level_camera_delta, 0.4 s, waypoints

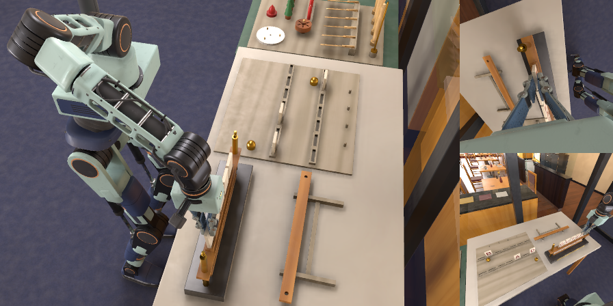R -50 971 570, 10 99 4, -98 9 20, 7. Base. Camera 1145, 0 77 63, 100 0 0

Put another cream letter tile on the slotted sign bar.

R507508503496500512493 B500500500
